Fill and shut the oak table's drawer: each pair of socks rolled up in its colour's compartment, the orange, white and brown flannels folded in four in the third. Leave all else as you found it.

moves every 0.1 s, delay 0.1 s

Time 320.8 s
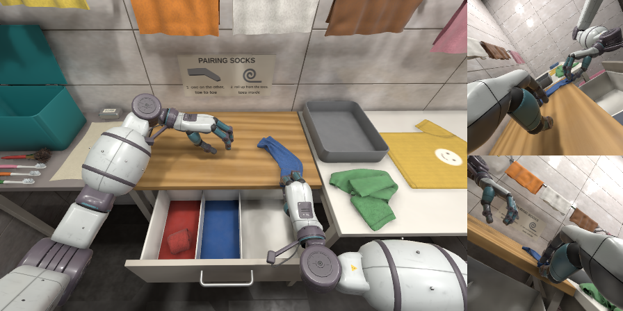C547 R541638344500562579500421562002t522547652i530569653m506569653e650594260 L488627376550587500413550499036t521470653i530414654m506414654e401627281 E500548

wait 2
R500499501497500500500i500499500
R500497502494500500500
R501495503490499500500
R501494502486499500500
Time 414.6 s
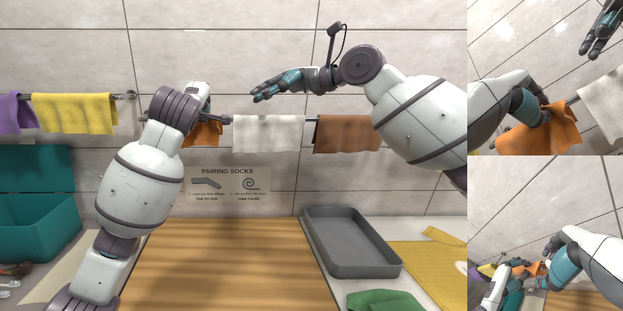C522 R518514405408540500500500600052t521522653i530594655m506594655e626564306 L478531417501564577500577436003t521457653i530433654m506434654e426609313 E500522

hold
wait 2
Le496498501
L500499501499500499500e493494503
L499497501497500498500e491489504
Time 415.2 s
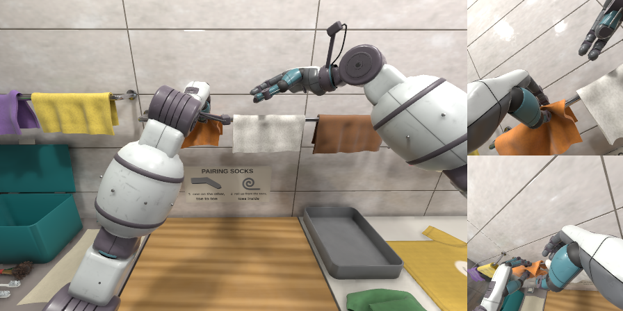C522 R518514405408540500500500600052t521522653i530594655m506594655e626564306 L478531417501564576500576436003t521456653i530433654m506434654e425608314 E500522

L498494502495501496500e492485506
L498493502494502494500e493484507
L498493503493502493500e498486508
L497492504493501494500
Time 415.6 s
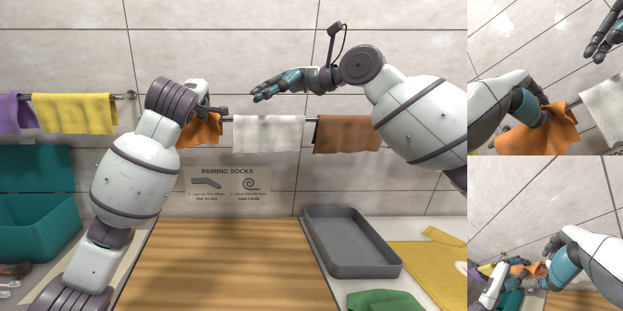C521 R518514405408540500500500600052t521522653i530594655m506594655e626564306 L477529418506570572504572430003t521456653i530433654m506434654e423602316 E500522

L497492503493501494500
L498492503494501494500
L498492502494502493500e501487506
L498492502494502493500e496484506
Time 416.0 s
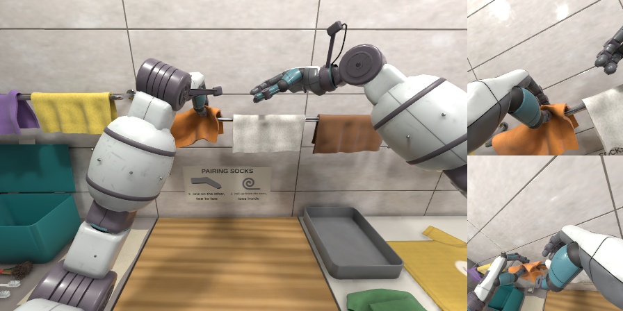C522 R518514405408540500500500600052t521522653i530594655m506594655e626563306 L477526419514575564509564424003t521456653i530433654m506434654e424597319 E500522

R500500500 L497492503494501494500e493483506
L497493503493501494500e495483506
L497492503493501494500e499485506
L498492503493502494500
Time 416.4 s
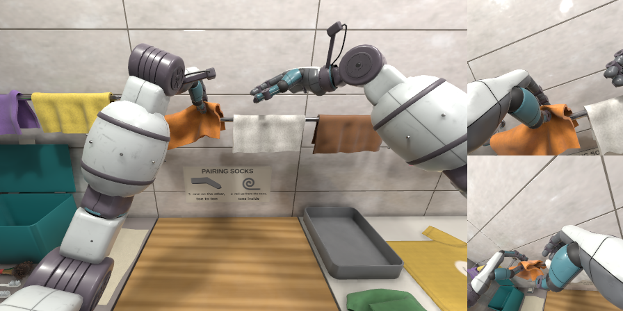C522 R518514405408540500500500600052t521522653i530594655m506594655e626564306 L476523420522579557513555418002t521456653i530434654m506434654e423590322 E500522

L498493503494502494500
L498492503494501494500
L498493503494501494500e501487505
L498493502494501494500e495485504
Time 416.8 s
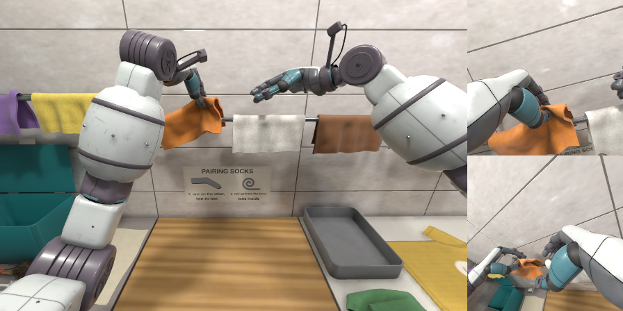C522 R518514405408540500500500600052t521522653i530594655m506594655e626564306 L476520421531582548515546413002t521456653i530434654m506434654e425585324 E500522

L497495502494501495500e492487503
L498495501496501496500e492489502
L499498501e494494501
hold
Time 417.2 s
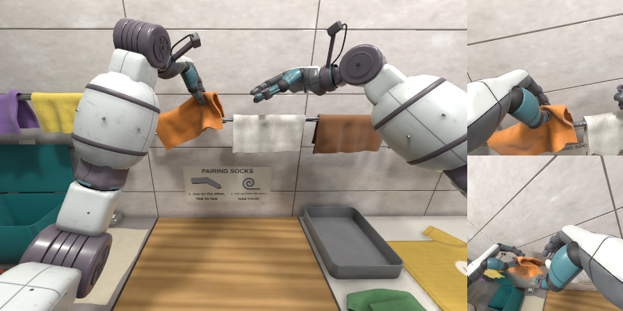C522 R518514405408540500500500600052t521522653i530594655m506594655e626563306 L475518421537583542517539409002t521456653i530434654m506434654e422581325 E500522

hold
hold
hold
hold
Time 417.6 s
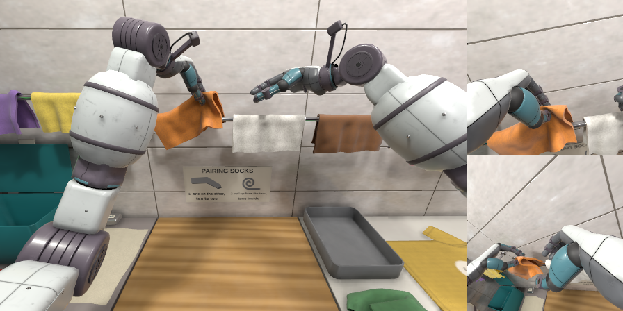C522 R518514405408540500500500600052t521522653i530594655m506594655e626563306 L475518421537583542517539409002t521456653i530434654m506434654e421580325 E500522

R496502502502501500500t500499500i500502500m500502500
R491504504505502500500t500497500i500503500m500503500
R485507506508502501500
R481508508511503502500t500498500
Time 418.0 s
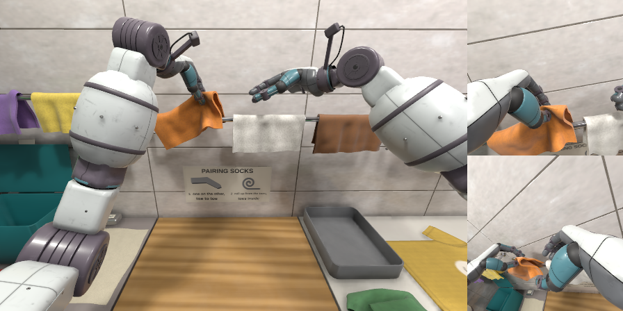C522 R516515406408540504502495600055t521520653i530596655m506596655e624565307 L475518421537583542517539409002t521456653i530434654m506434654e421580325 E500522

R479510509512504502500
R479509509512504502500
R479510508512504502500
R479510508512504502500e489516503
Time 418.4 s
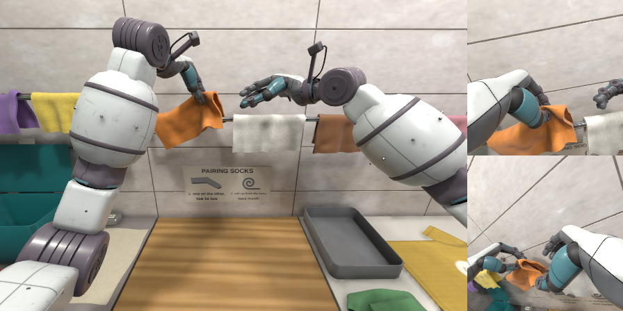C522 R507518410408537515507479597057t521519653i530597655m506597655e621572308 L475518421537583542517539409002t521456653i530434654m506434654e421580325 E500522

R479510509512504502500
R480508508512504502500
R483509507510504502500
R488506505507503501500
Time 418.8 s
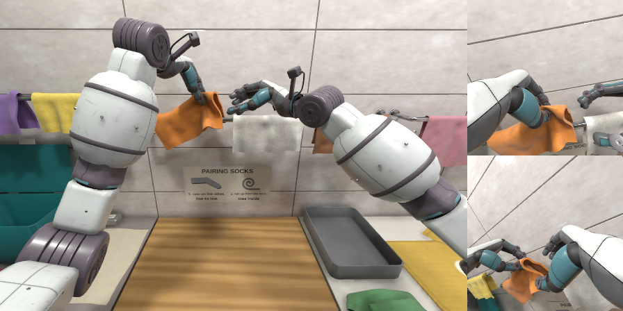C522 R498522415409531527514461591057t521519653i530597655m506597655e615580309 L475518421537583542517539409002t521456653i530434654m506434654e421581325 E500522

R494503503504501501500
hold
hold
hold
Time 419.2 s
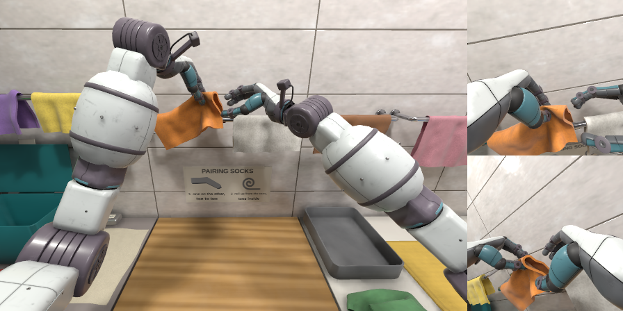C522 R497523416409529529515458590057t521519653i530597655m506597655e613583310 L475518421537583542517539409002t521456653i530434654m506434654e421581325 E500522

hold
hold
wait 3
R497501501
R494502502
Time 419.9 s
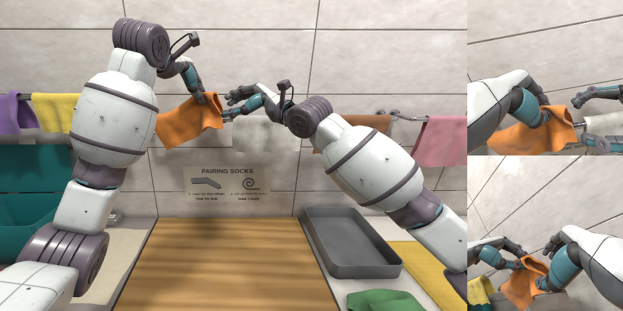C522 R496523416409529529515458590057t521519653i530597655m506597655e612583310 L475518421537583542517539409002t521456653i530434654m506434654e421581325 E500522

R491503503
R488504503
R487504503
R488504504
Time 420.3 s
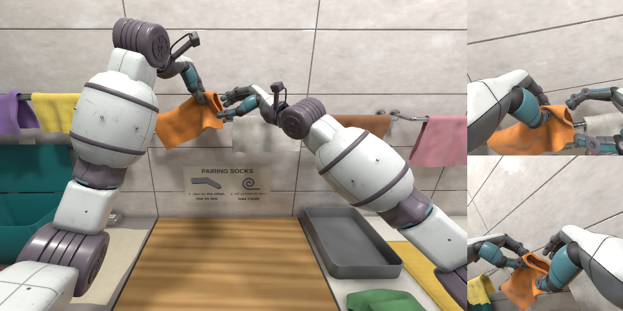C522 R491525417409529529515458590057t521519653i530597655m506597655e609584312 L475518421537583542517539409002t521456653i530434654m506434654e421581325 E500522

R488503504e491501505
R488504504e491501504
R491503504e492501503
R493502502e494502502
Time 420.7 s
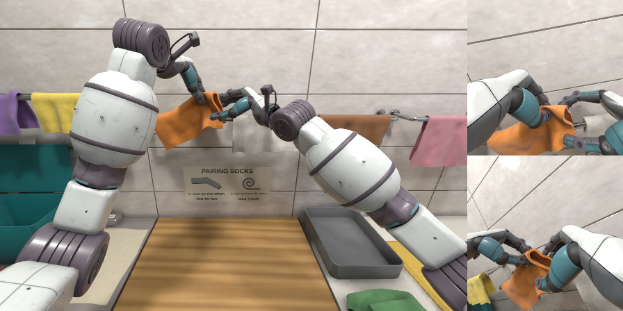C522 R487526419409529529515458590057t521519653i530597655m506597655e605585314 L475518421537583542517539409002t521456653i530434654m506434654e421581325 E500522

R496502501e496502502
Re499501501
L500499500
hold
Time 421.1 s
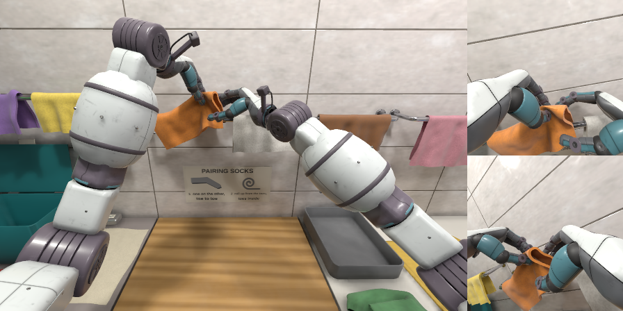C522 R486526419409529529515458590057t521519653i530597655m506597655e604585314 L475518421537583542517539409002t521456653i530434654m506434654e421580325 E500522

hold
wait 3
Rt500504500i500496500m500497500
Rt500506500i500494500m500495500
Ri500494500m500495500
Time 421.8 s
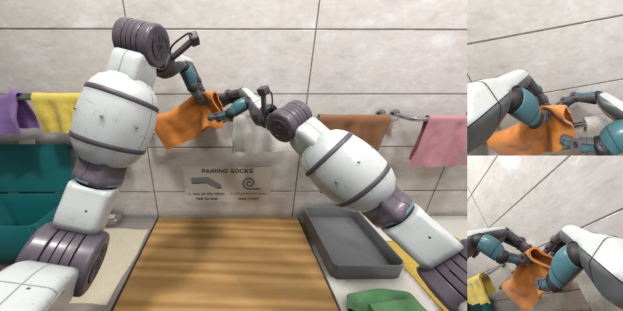C522 R486526419409529529515458590054t521521653i530595655m506595655e604585314 L475518421537583542517539409002t521456653i530434654m506434654e421580325 E500522

Rt500504500i500493500m500495500
Rt500504500i500493500m500495500
Rt500504500i500493500m500495500
Rt500504500i500493500m500495500
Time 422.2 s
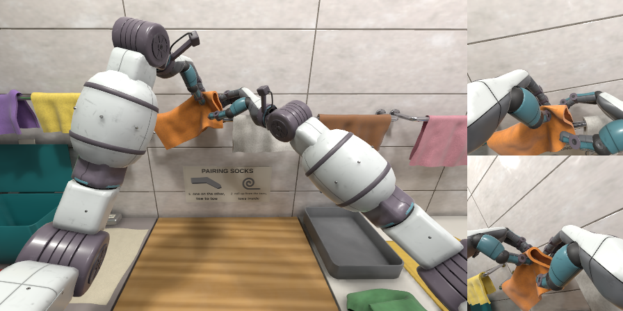C522 R486526419409529529515458590041t521526653i530586655m506589655e604585314 L475518421537583542517539409002t521456653i530434654m506434654e421580325 E500522

Rt500504500i500493500m500495500
Rt500504500i500493500m500495500
Rt500505500i500493500m500495500
Rt500505500i500493500m500495500
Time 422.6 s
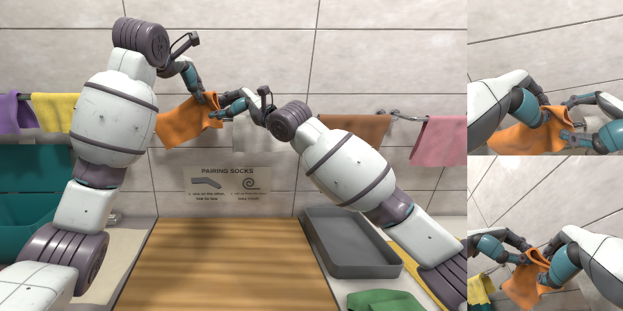C522 R486526419409529529515458590027t522532653i530576655m506582655e604585314 L475518421537583542517539409002t521456653i530434654m506434654e421580325 E500522

Rt500505500i500493499m500495500
Rt500505500i500493499m500495500
Rt500505500i500493500m500495500
Rt500506500i500495500m500495500
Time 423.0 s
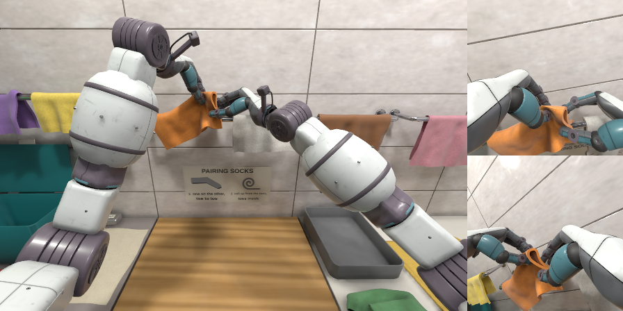C522 R486526419409529529515458590015t522537653i530569655m506576655e604585314 L475518421537583542517539409002t521456653i530434654m506434654e421580325 E500522

Rt500506500i500494500m500495500
Rt500506500i500493499m500495500
Rt500507500m500494500
Rt500508499i499495498m500494499
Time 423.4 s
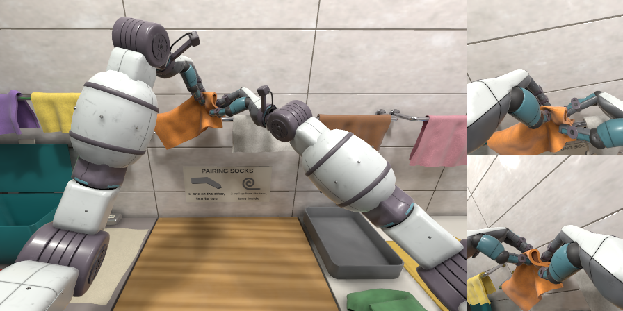C522 R486526419409529529515458590007t522541654i530566656m506570655e604585314 L475518421537583542517539409002t521456653i530434654m506434654e421580325 E500522

Rt500503499m500494500
Rm500494499
Ri500495499m500494500
Rt500508498i500495498m500499498
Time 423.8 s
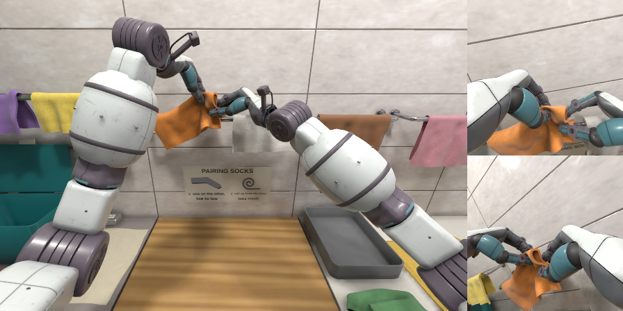C522 R486526419409529529515458590005t522540654i530566656m506564655e604585314 L475518421537583542517539409002t521456653i530434654m506434654e421580325 E500522

Rt500512497i500492497m500499498
Rt501516496i499490497m500497498
Rt501515496
Ri499489496
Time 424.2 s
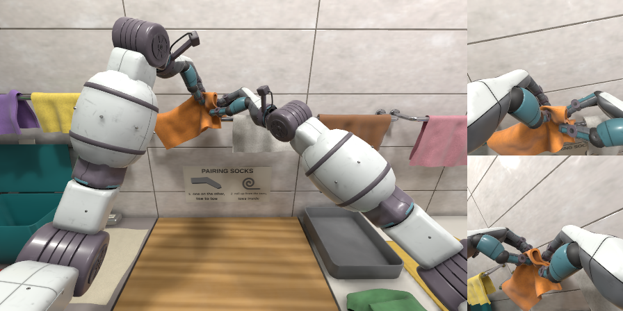C522 R486526419409529529515458590003t522542654i530567656m505565655e604585314 L475518421537583542517539409002t521456653i530434654m506434654e421580325 E500522

Rm501496498
hold
Rt501515496
hold
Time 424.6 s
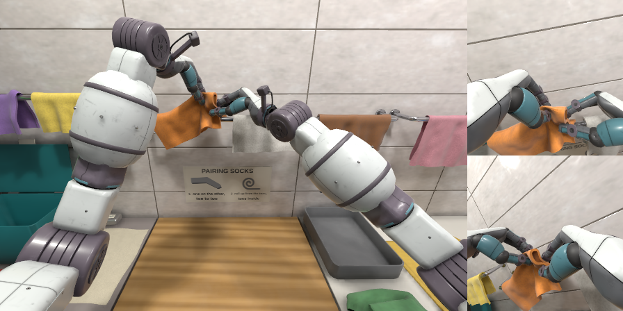C522 R486526419409529529515458590003t522543654i530567656m506565655e604585314 L475518421537583542517539409002t521456653i530434654m506434654e421580325 E500522

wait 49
Lt501495498i500501499m500498500
Lt501505500i500490501m500488501
Lt500514501i500480501m500484501
Lt500516501i500479501m500483500
Lt500513500i500487500m500487500
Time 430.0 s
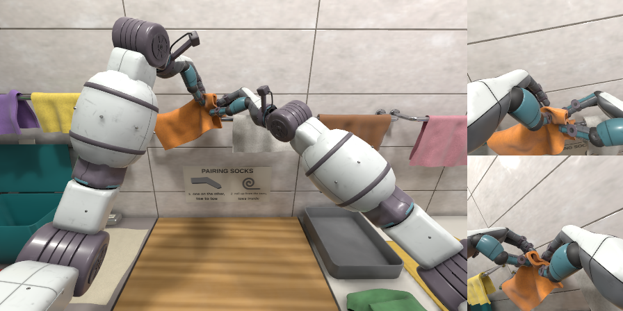C522 R486526419409529529515458590003t522543654i530567656m506566655e604585314 L475518421537583542517539409030t521467653i530416655m506419654e421580325 E500522

Lt500506500
hold
hold
hold
